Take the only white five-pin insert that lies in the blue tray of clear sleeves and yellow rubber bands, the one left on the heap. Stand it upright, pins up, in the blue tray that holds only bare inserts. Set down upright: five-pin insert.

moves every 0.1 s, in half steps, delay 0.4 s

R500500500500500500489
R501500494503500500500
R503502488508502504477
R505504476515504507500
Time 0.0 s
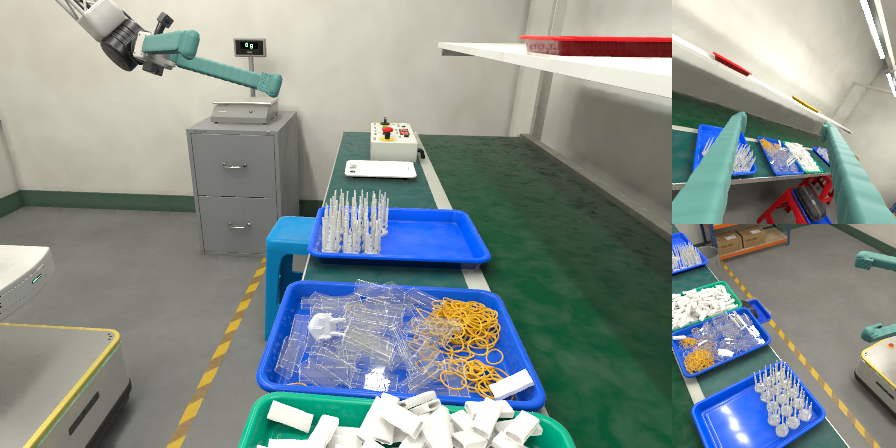C524 R454518474577507437444462427190e293418500

R508508470521506509471
R511512460527506510500
R512514452533508511477
R513514446535508514500
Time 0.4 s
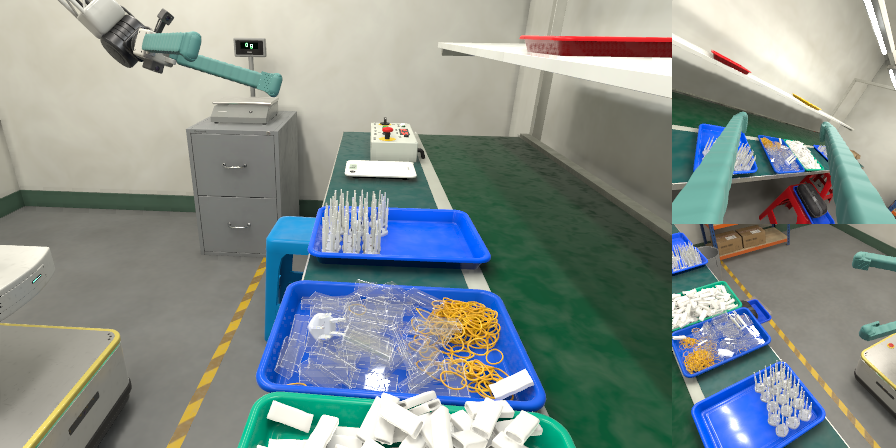C524 R455518472577511437444463426181e291418499

R515514445536508516484
R515512445537508513500
R515514445537508513482
R515516442537508513500
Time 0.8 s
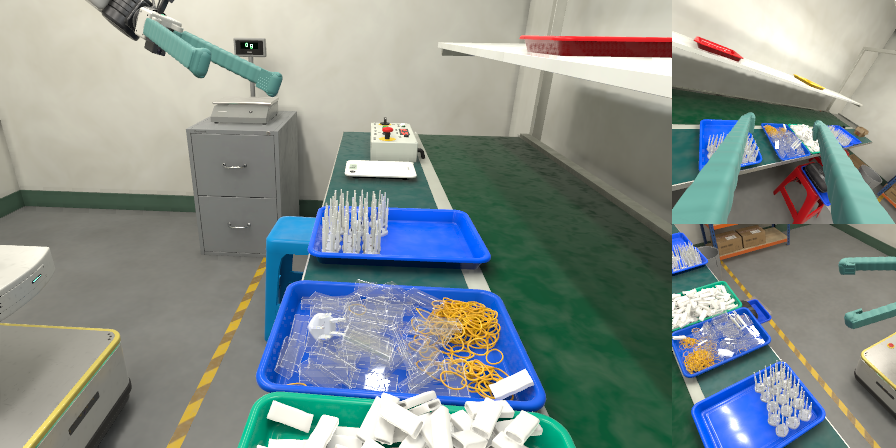C524 R457521463571530436442475423145e284416493

R515516442535508514482
R517516441534508513500
R517516441534508513500
R516518439534508513488
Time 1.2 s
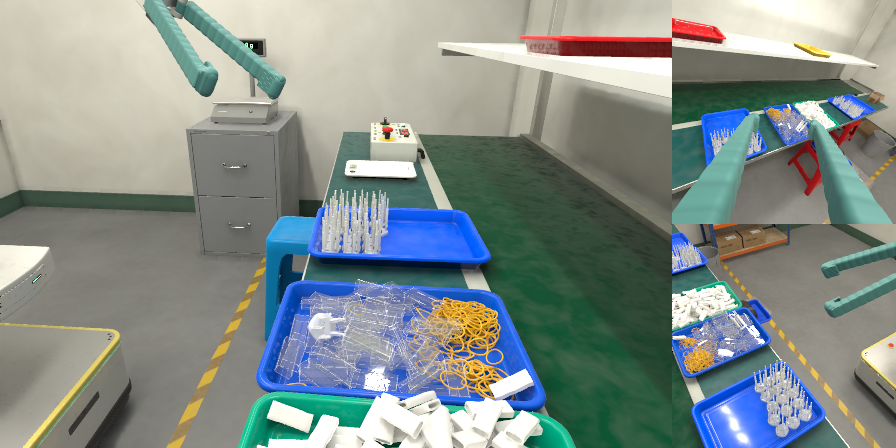C524 R461524451563553443439489422125e279415488

R517520441531508512500
R517520438531510512482
R519524434534510513500
R521524430534510513483
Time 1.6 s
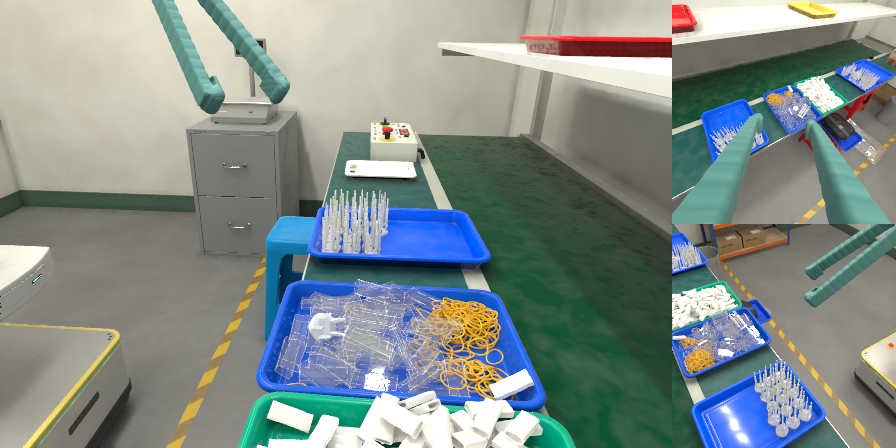C524 R465527438554573457435503424109e283416485

R523524429534510513500
R525526428534508513482
R526528422534508513500
R526530420531510512483
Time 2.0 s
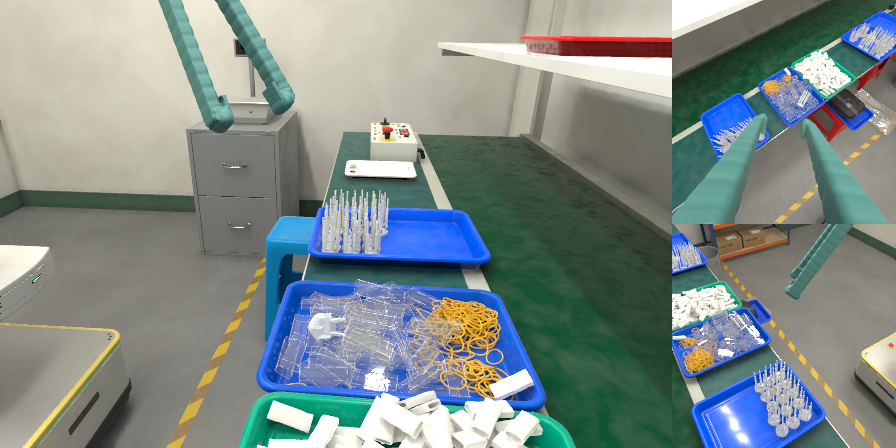C524 R469531424543586474429515431087e297418478

R528532419528508512500
R526534420527508510500
R527538421523508508500
R528540423520506508500
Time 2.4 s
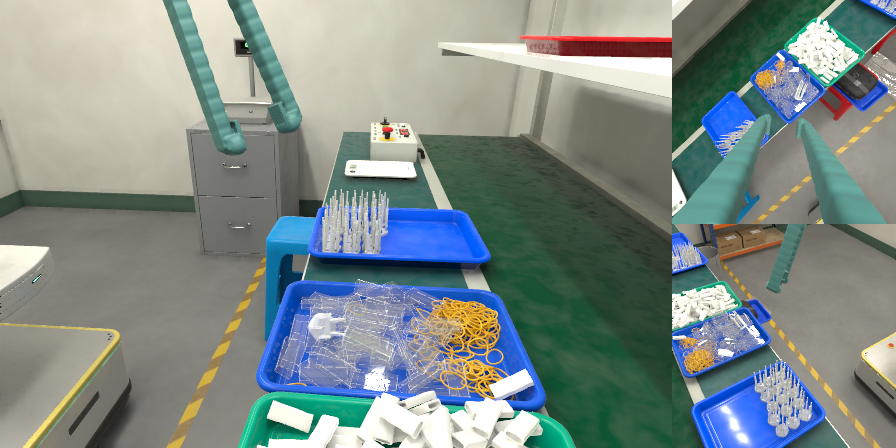C524 R474537408533594496423524441064e318425463

R532546421517506507500
R534556414516504506500
R538564419510504503500
R538576423503502500500
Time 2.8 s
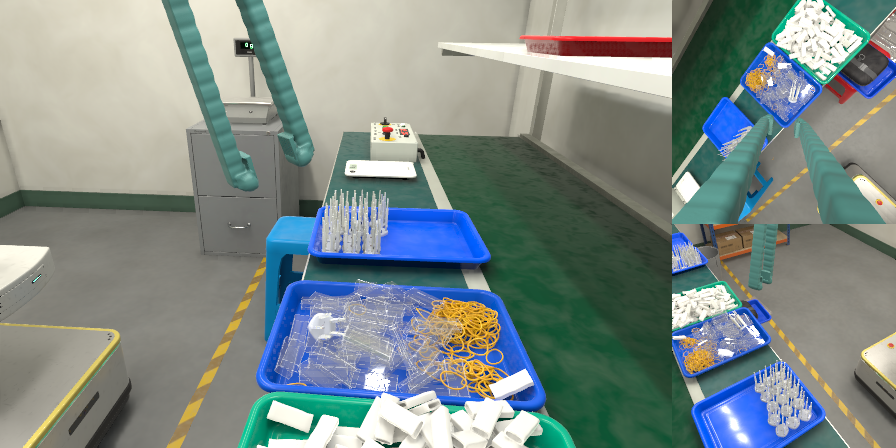C524 R480544391526596513418529450054e339438443

R536576444
R530576463
R524562485
R516548498
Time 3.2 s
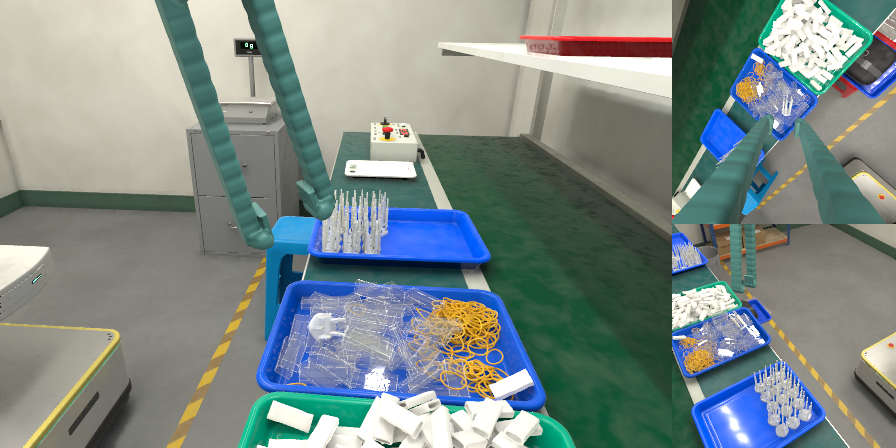C524 R488556374522595522416530455054e356455423

R508528504
R502512503
hold
hold
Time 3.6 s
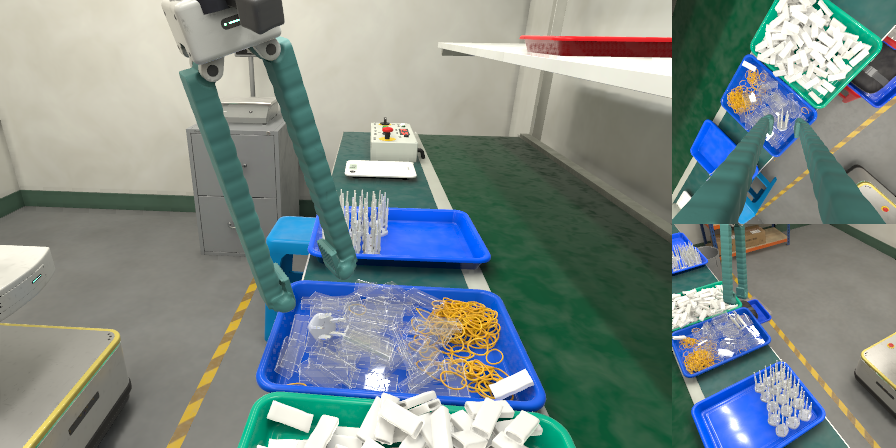C524 R494571367522595523416530455054e364465415

R501502502500500500491
R505518506
R510536510
R512548513
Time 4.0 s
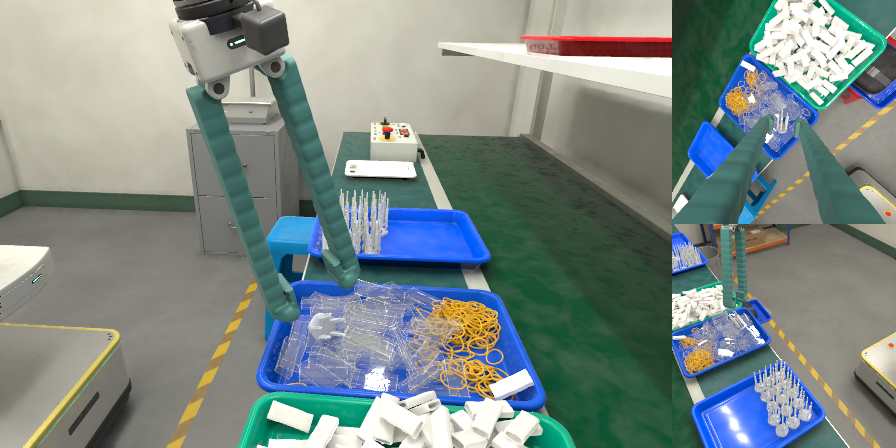C524 R494574367522595522416530455054e364464416

R511548512499500498500
R510542510
R507530507
R506522505
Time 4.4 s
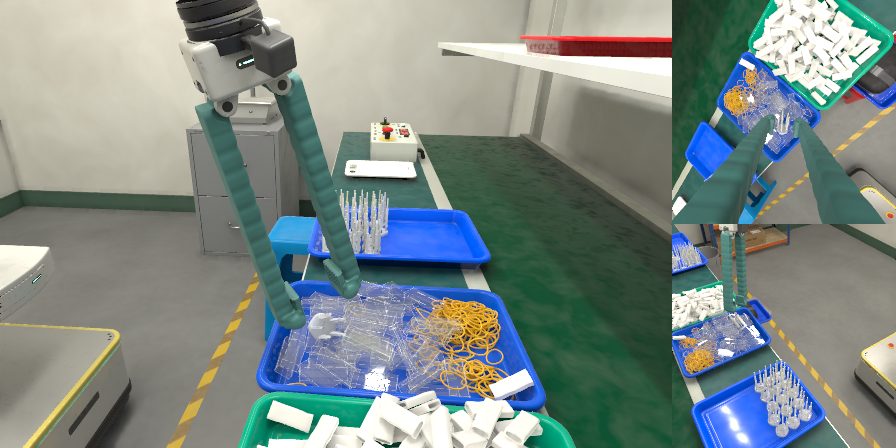C524 R496579369522595522416530455046e365465416

R502510503
R501504502
hold
R498500501500500500485
